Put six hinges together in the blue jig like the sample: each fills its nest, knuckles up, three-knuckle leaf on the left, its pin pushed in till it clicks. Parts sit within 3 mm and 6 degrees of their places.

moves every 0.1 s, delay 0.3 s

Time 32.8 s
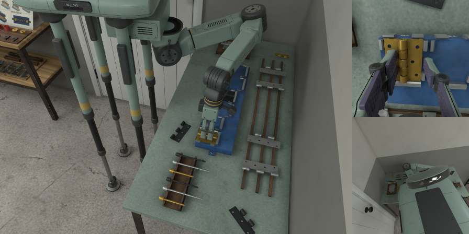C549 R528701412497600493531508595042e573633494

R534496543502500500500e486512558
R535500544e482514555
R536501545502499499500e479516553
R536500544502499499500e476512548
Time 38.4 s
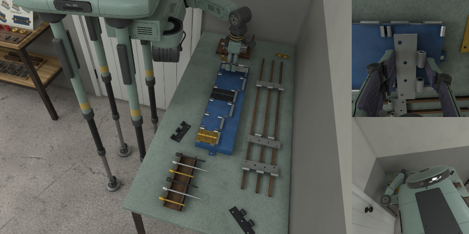C549 R563698509503600505530494595046e503645573

hold
R500503500
R500506500
R500508500
R500507500
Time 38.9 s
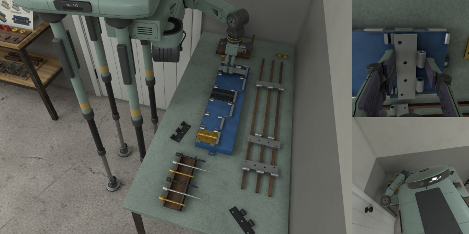C549 R561699508502600505530495595046e501646573

R500506500
R500504500
hold
R500501500500501500510
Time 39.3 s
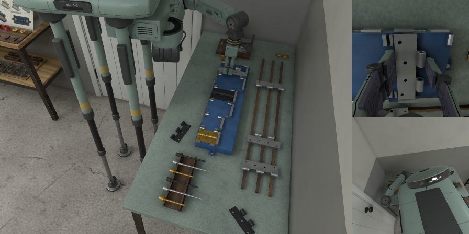C549 R561702508502600505530495595046e501647574

R500501500500501500506
hold
hold
hold
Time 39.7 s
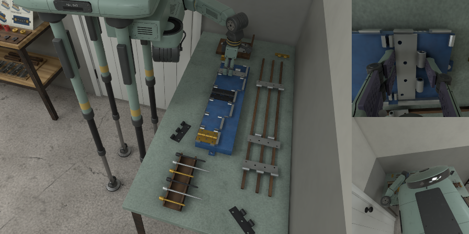C549 R561703508502600505531494595046e501648574

hold
R500492499
R502484498500500500507
R514482494499499501500
R527485489498499501500
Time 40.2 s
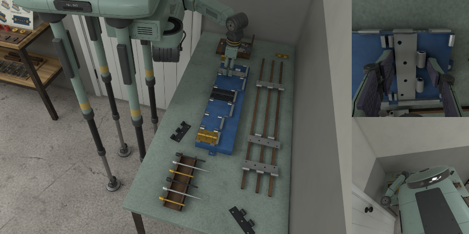C549 R561703508502600505531495595052e501648574

R537491485498499501500
R541496483498498501500
R542499481497498501500
R542500481497499500500
